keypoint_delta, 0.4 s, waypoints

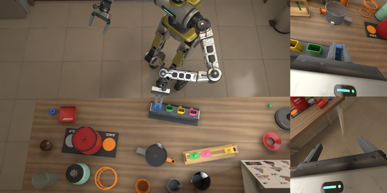R -342 1297 955, -43 62 -66, -83 0 55, 110. L 62 1350 423, -15 59 -79, -98 -1 18, 17. Base. Camera 2288, -1 94 34, 100 1 0

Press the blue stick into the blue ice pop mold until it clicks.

R500500500 L501500499470501508530502496 B500500500
